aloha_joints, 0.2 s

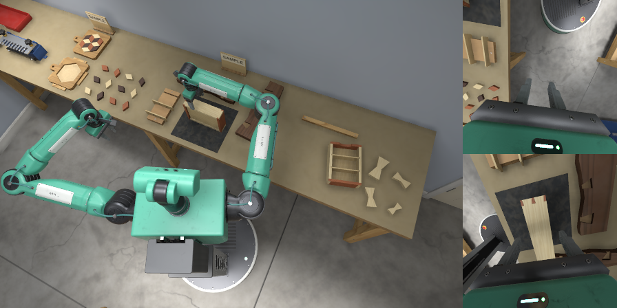R joints 98 14 -87 80 -83 96 4, 625 7 1021, -1 0 -100, 89 -46 -1, 80. L joints 134 76 -109 124 -68 104 -67, 410 377 1102, 1 0 -100, -90 44 -1, 36. Torso joints 579. Base. Camera -155 -253 2204, 38 7 -92, 0 -100 -7
[2.347, 1.325, -1.903, 2.168, -1.186, 1.810, -1.166, 0.32, 1.709, 0.241, -1.527, 1.401, -1.447, 1.667, 0.072, 0.73, 0.579, 0.000, 0.000, 0.000]

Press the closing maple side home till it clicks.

[2.346, 1.325, -1.903, 2.169, -1.186, 1.809, -1.165, 0.32, 1.684, 0.222, -1.541, 1.385, -1.469, 1.641, 0.071, 0.73, 0.579, 0.000, 0.000, 0.000]
